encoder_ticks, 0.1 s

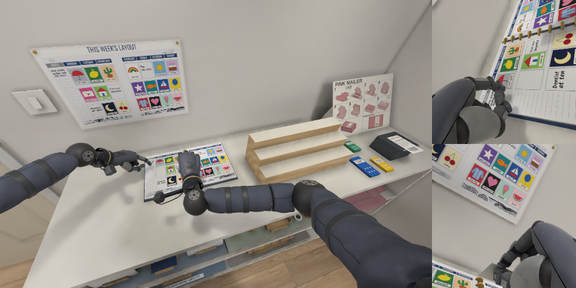R joints 53 16 -89 97 147 75 -77, 599 51 109, 74 18 -65, 67 -5 74, 0, tips 15 42 123, 17 52 125, 7 45 63, -10 43 56, -22 42 51. L joints 69 52 -84 82 90 -40 -18, 619 247 48, 3 -2 -100, -74 67 -3, 0, tips 33 -78 94, 28 -110 121, 6 -41 64, -10 -37 59, -22 -38 54. Torso joints 666. Base. Head -9 42. Camera 133 -13 604, 73 -11 -67, -15 -99 0
2656,2232,1032,3152,3720,2903,1172,0,15,42,123,17,52,125,7,45,63,-10,43,56,-22,42,51,2831,2635,1095,2979,3068,1592,1846,0,33,-78,94,28,-110,121,6,-41,64,-10,-37,59,-22,-38,54,666,0,0,2048,1947,2527

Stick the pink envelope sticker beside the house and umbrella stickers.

2644,2121,1030,3009,3701,2884,1199,0,18,52,120,18,42,121,7,45,62,-10,43,56,-22,42,51,2830,2634,1095,2978,3068,1593,1845,0,32,-78,95,28,-109,121,6,-41,64,-10,-37,59,-22,-38,55,667,0,0,2048,1947,2527
